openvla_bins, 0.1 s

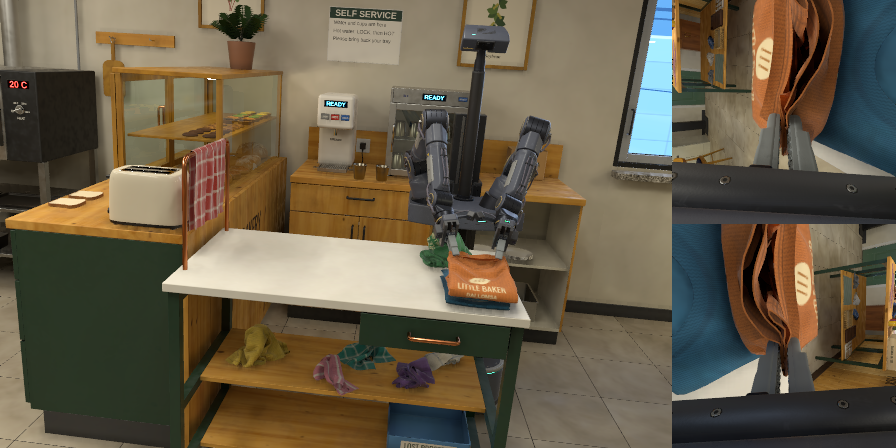R 372 94 1848, 10 77 -63, 0 -64 -77, 6. L 505 106 1839, -32 73 -60, 0 63 77, 7. Base. Camera 1452, 6 -96 -27

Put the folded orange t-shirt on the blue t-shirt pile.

129 131 132 128 128 128 0 128 130 133 128 128 128 2 128 128 128
